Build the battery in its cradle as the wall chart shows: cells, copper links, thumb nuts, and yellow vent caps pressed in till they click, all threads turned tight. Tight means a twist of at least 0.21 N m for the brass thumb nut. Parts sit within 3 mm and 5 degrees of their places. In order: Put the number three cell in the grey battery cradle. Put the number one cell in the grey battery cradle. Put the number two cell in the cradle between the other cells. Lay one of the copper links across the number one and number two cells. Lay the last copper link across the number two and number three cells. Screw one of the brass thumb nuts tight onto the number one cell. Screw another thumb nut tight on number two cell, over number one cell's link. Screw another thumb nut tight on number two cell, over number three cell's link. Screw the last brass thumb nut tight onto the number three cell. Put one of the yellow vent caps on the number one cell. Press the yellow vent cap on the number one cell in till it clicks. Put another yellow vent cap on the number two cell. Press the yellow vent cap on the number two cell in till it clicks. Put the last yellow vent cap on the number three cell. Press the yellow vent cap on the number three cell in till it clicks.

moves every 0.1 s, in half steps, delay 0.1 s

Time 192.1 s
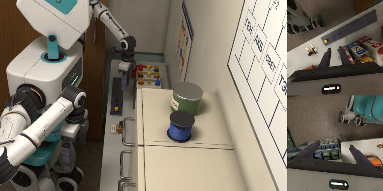C537 R461746482500600500522500597128e418700424 L500784644500600501528499596034e449685691

L462570451
L473556467500498500500
L485542481
L493526491
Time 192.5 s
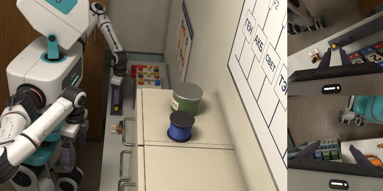C537 R461746482500600500522500597128e418700424 L493798635500600500526500597034e457698693

L498512498
hold
hold
L500524502
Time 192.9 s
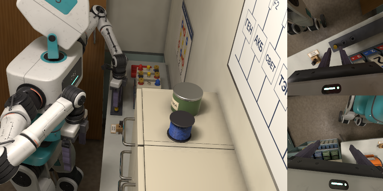C537 R461746482500600500522500597128e418700424 L492800634500600500526500597034e458702693

L500546502
L500546500
L500534500500500500466
L500518500
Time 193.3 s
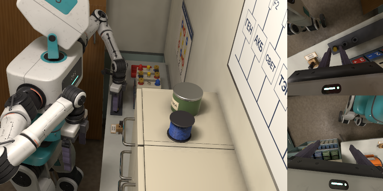C537 R461746482500600500522500597128e418700424 L492809634499600500526500597034e459708693

hold
hold
L500500500
hold
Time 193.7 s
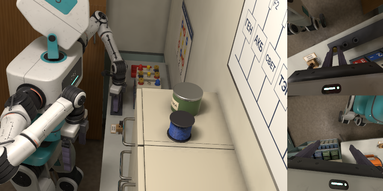C537 R461746482500600500522500597128e418700424 L492810634499600500526500597017e459710693

L500496500
L504474501
L510446502
L532424505500496500500
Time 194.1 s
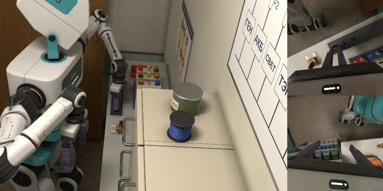C537 R461746482500600500522500597128e418700424 L493806635500600500526500597017e459708693

L554412507500492500500
L567408510500490500500
L571410510500488500500
L575412511500486500500
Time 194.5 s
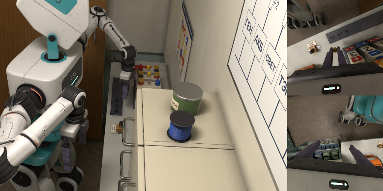C537 R461746482500600500522500597128e418700424 L505786636500600500520500598017e458704693

L576414517500484500500
L578424530500482500500
L580436544502482500500e553552473
L572458555502486500500e535510484
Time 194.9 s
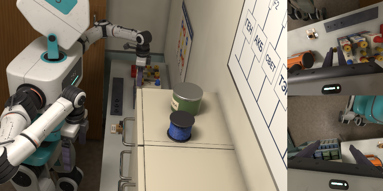C537 R461746482500600500522500597128e418700424 L522768641500600499508501600017e466720690

L559480559502490500500e519490493
L540506550502492498500e504496499
L525524533
L511532516
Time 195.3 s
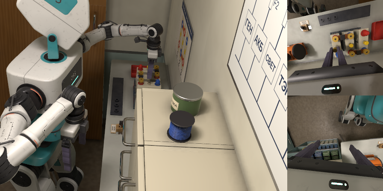C537 R461746482500600500522500597128e418700424 L533766653500600500500500600017e471721688

L503530505
L500518500
hold
L500500500
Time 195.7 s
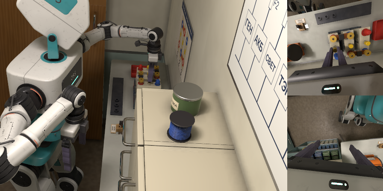C537 R461746482500600500522500597128e418700424 L534771654500600500500500600017e470721689

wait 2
L500504502
L498506502
L498506500500504500500
L500508500500512500500
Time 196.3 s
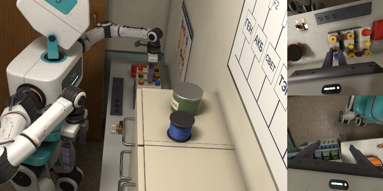C537 R461746482500600500522500597128e418700424 L534771654500600500501500600017e469721689

L500508500500522500500
L500508500500532500500
L500506500500536500500
L500506500500536500500
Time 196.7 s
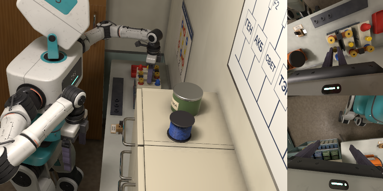C537 R461746482500600500522500597128e418700424 L534773654500600500520500598017e469721689

L500504500500534500500
L500504500500530500500
L500502500500518500500
hold
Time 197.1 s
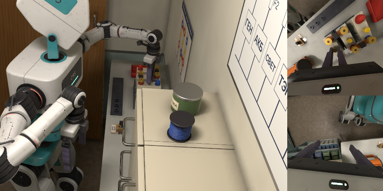C537 R461746482500600500522500597128e418700424 L534774654500600500543500590017e469721689

hold
L500502502500500502510
hold
L500502500
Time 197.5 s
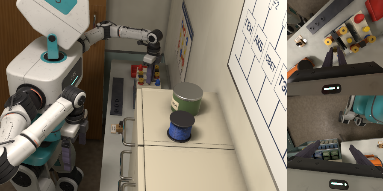C537 R461746482500600500522500597128e418700424 L534774654500600500544500590017e469721689

hold
L500498500
L500484500
L502472500500500498473
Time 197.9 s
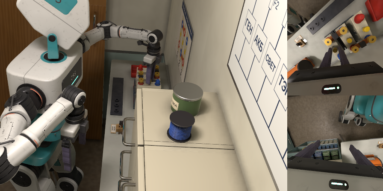C537 R461746482500600500522500597128e418700424 L534773654499600500544500590027e469721689

L502480498
hold
L500500500
hold
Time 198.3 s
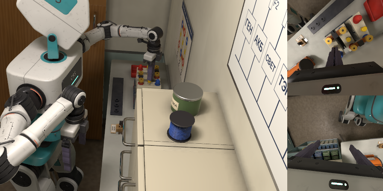C537 R461746482500600500522500597128e418700424 L534770654500600500544500590000e470721689

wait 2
L500504500
L500508500
L500514500
L500520500
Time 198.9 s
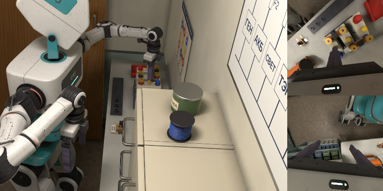C537 R461746482500600500522500597128e418700424 L534770654501600500544500590000e470721689

L500526500
L500530500
L500532500
hold
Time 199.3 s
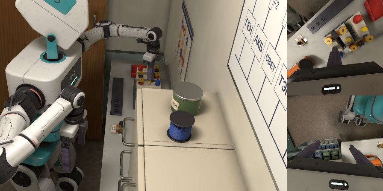C537 R461746482500600500522500597128e418700424 L534771654502600500544499590000e469721689

L500532500499500504500
hold
L500528500
L500508500
L494486499500500502540
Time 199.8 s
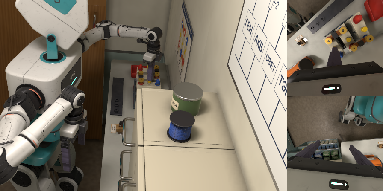C537 R461746482500600500522500597128e418700424 L534771654501600500544500590000e469721689

L468470497500500500540
L438462493500500500540
L409464488500500500540
L389466485500500500540e395368521
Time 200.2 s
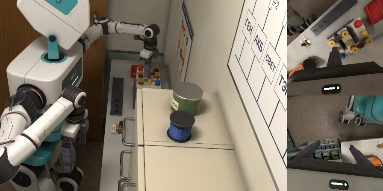C537 R461746482500600500522500597128e419700424 L527765653500600500544500590006e465715692

L379468481500500502540e385378507
L381470482498500502540
L399468487498500502523
L422468491
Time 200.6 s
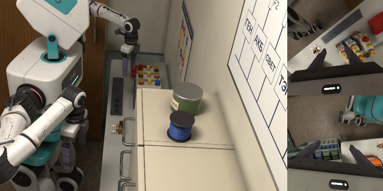C537 R461746482500600500522500597128e418700424 L502758650501600501544499590086e441689693

L450480494
L472496495
L488502498
hold
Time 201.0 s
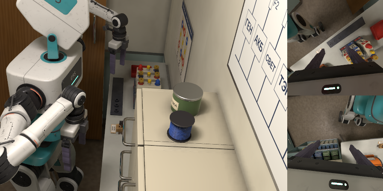C537 R461746482500600500522500597128e418700424 L490754648500600500544499590090e428683690

hold
hold
hold
hold
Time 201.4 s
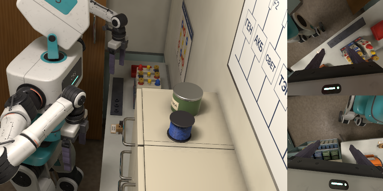C537 R461746482500600500522500597128e418700424 L489754648500600500544500590090e427683690

hold
hold
hold
hold
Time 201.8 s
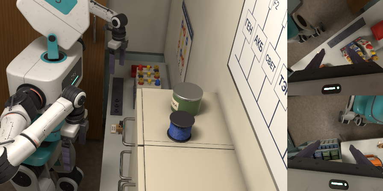C537 R461746482500600500522500597128e418700424 L489754648500600500544500590090e427683690

done
